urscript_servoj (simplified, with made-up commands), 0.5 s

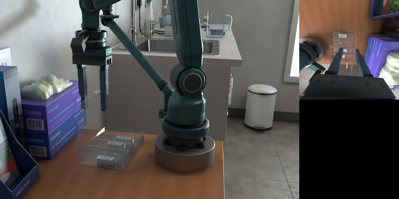R joints 21 1 113 0 66 118, 185 -116 141, 0 0 -100, 65 -76 0, 39. Camera 499 580 397, -53 -79 -31, -83 56 1
servoj([0.3750, 0.0231, 1.9693, 0.0021, 1.1490, 2.0572])
rq_move(131)

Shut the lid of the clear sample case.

servoj([0.2293, -0.0911, 2.3863, 0.0197, 0.8589, 2.1906])
